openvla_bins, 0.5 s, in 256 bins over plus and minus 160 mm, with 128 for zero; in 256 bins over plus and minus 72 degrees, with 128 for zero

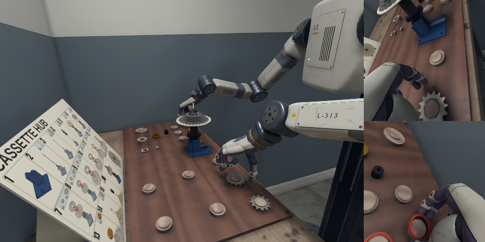R 27 0 1000, 3 94 35, -86 -15 49, 38, tips 15 19 124, 24 72 125, 6 72 125, -10 41 62, -21 40 56. L 164 152 568, 4 93 35, 73 22 -65, 77, tips 15 0 124, 23 -92 126, 7 -92 125, -10 -40 66, -21 -39 60. Base. Camera 1210, -5 -94 -34

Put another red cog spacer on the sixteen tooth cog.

131 95 47 128 102 119 62 128 128 128 128 128 128 128 128 128 128 128 128 128 128 128 128 128 128 128 128 128 204 128 128 128 128 128 128 128 128 128 128 128 128 128 128 128 128 128 128
